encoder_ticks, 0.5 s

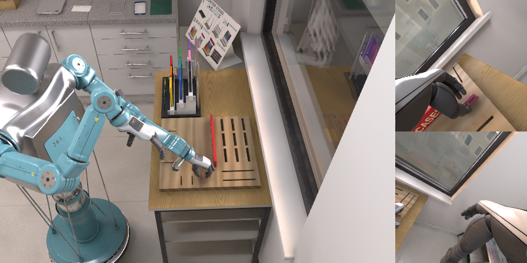R joints 100 9 -46 80 48 -115 49, 539 -73 526, 0 0 -100, 100 0 0, 96, tips 15 -12 123, 21 106 124, 4 106 125. L joints 44 7 -28 60 -5 -64 44, 636 201 65, 4 2 -100, -94 -33 -4, 23, tips 15 -28 125, 21 -66 125, 4 -66 126. Torso joints 379. Base. Camera 967 -732 1466, -24 62 -75, 94 35 0
3181,2155,1519,2961,2599,737,2602,96,15,-12,123,21,106,124,4,106,125,2548,2124,1735,2731,1995,1317,2552,23,15,-28,125,21,-66,125,4,-66,126,379,0,0,2048

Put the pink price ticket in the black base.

3181,2155,1519,2961,2599,737,2602,96,15,-12,123,21,106,124,4,106,125,2541,2117,1731,2693,1982,1357,2566,25,15,-27,125,21,-67,125,4,-67,126,379,0,0,2048
